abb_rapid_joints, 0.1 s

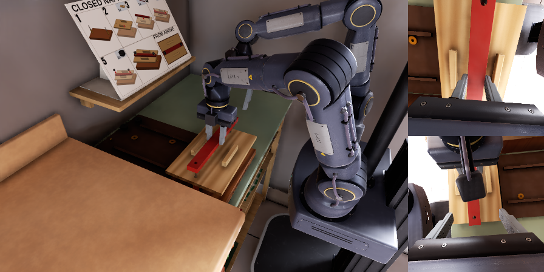R joints -68 37 -55 91 38 68 -84, 430 49 215, 1 43 -90, 100 -2 0, 95. L joints 6 20 24 102 -29 69 -61, 426 172 148, -1 0 -100, -100 3 1, 33. Torso joints 438. Base. Camera 161 797 680, 35 -71 -61, -89 -45 1
T_ROB_R: MoveAbsJ [-68.0,36.8,-55.3,90.5,37.6,68.5,-84.5], vmax, fine, tool0;
T_ROB_R: g_MoveTo 95.0;
T_ROB_L: MoveAbsJ [5.6,20.0,24.4,101.8,-29.0,69.5,-60.8], vmax, fine, tool0;
T_ROB_L: g_MoveTo 33.2;
Set_torso [437.8];
Set_base [0.0,0.0,0.0];

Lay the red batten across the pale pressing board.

T_ROB_L: MoveAbsJ [5.7,20.3,24.2,102.3,-29.3,68.8,-60.7], vmax, fine, tool0;
T_ROB_L: g_MoveTo 23.3;
